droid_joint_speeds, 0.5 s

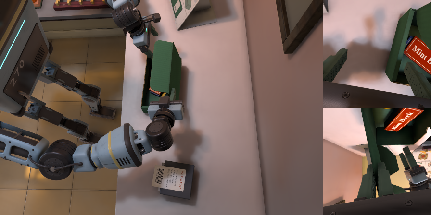R joints 87 9 -57 50 109 -70 96, 611 44 173, -9 86 -51, -96 -21 -19, 6. L joints 72 52 -63 121 47 -92 73, 477 256 100, 37 9 -93, 22 -97 0, 100. Torso joints 455. Base. Camera 736 -255 1005, -16 27 -95, 96 27 -9

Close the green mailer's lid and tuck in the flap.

[0.00, 0.00, 0.00, -0.01, 0.00, 0.00, -0.01, 1.00, -0.06, -0.08, -0.06, -0.33, -0.09, 0.26, -0.19, 0.09, 0.001, 0.000, 0.000, 0.000]
